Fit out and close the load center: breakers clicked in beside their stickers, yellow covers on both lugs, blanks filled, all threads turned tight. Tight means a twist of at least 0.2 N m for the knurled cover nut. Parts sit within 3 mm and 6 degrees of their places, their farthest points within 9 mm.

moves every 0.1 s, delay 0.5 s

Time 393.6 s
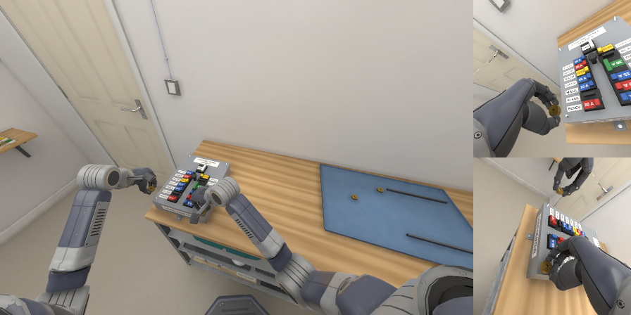C544 R469649327499600500420499560001t508540621i525564626m505549620r490543556l478542551e544633267 L415634341500600500505500400017t513469624i524437625m505437625r490457556l478458551e406623249 E497543

Rt510515493i496482494
R500500497t509511493i496484494m500503501r500500501l500500501
R497500493500499499500t508499498i498493497m500511503r500498503l500500503
R496500491t508484502i499504499m500521505r500499505l501498507
Rt508480503i500509499m501523504r500498505l501498505
R499499492499499500500t510481503i499510499m501515502r500499504l500499503
Rt504490502i500508500l500500502
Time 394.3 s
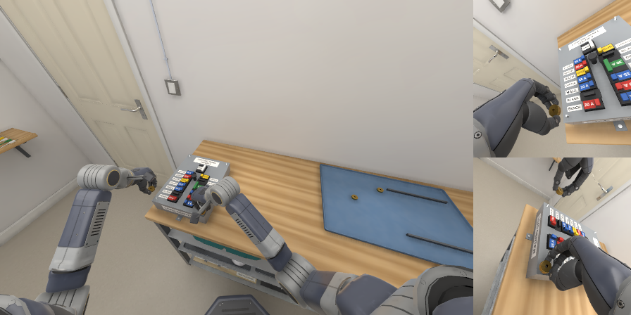C544 R469649327499600501420499560001t508540621i525563627m505550621r490543556l478542551e544633267 L415634341500600500505500400017t513469624i524437625m505437625r490457556l478458551e406623249 E497543

Rt501498501i500502500m501500500r500500502
Rt499502501m500499500r500500502
Rt499503500l500500501
Rt499503500m500498499r500500502
